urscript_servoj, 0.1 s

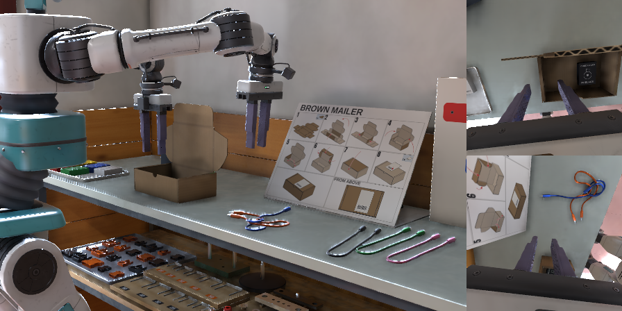R joints 102 40 -104 76 -75 84 -56, 551 -253 171, -1 9 -100, -100 -1 1, 32. L joints 103 26 -111 94 -79 74 -114, 475 104 121, 1 -1 -100, 3 -100 1, 64. Torso joints 352. Base. Camera -577 -1350 393, 68 72 -16, 72 -69 0
servoj([1.7836, 0.7030, -1.8193, 1.3274, -1.3111, 1.4649, -0.9847]) # right
rq_move(191) # right
servoj([1.8046, 0.4549, -1.9355, 1.6488, -1.3778, 1.2872, -1.9869]) # left
rq_move(128) # left
set_torso([0.352])
set_base([0.000, 0.000, 0.0000])

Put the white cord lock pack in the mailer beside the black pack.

servoj([1.8202, 0.6224, -1.9640, 1.7023, -1.3962, 1.3009, -2.0824]) # left
set_base([0.000, 0.000, 0.0001])
